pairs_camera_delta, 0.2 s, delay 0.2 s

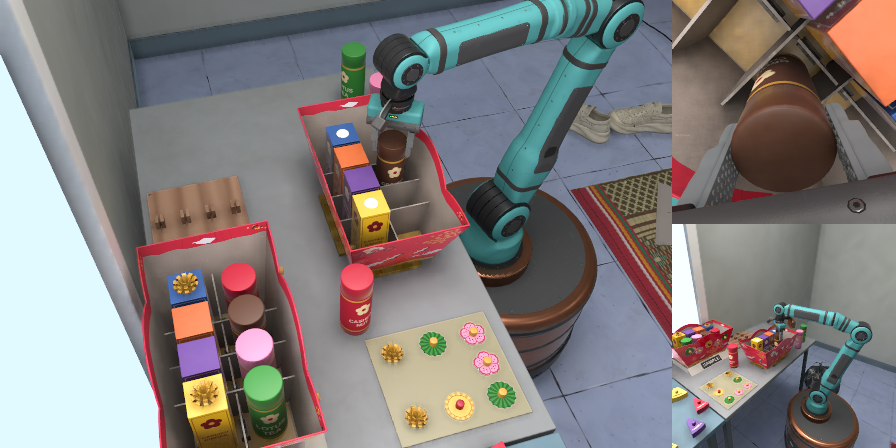R 121 -166 1463, -1 64 77, -97 -19 15, 61. Base. Camera 1188, 1 -64 -77

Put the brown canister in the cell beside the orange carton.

position x=+0 y=+19 z=+23 rotation rx=+0.1 ry=+0.0 rz=+0.0 grip=+11 | base forward=+0 left=+0 turn_left=+0.0
